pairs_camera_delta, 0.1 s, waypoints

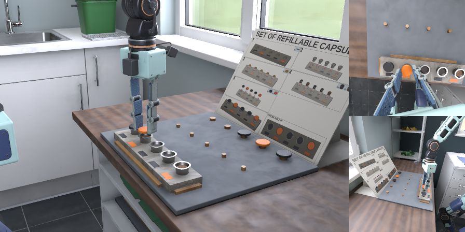R -72 16 965, 0 94 34, 76 22 -61, 34. Camera 424, 0 -94 -34

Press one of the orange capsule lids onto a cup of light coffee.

position x=+0 y=+3 z=+1 rotation rx=+0.2 ry=-0.2 rz=-0.2 grip=-9
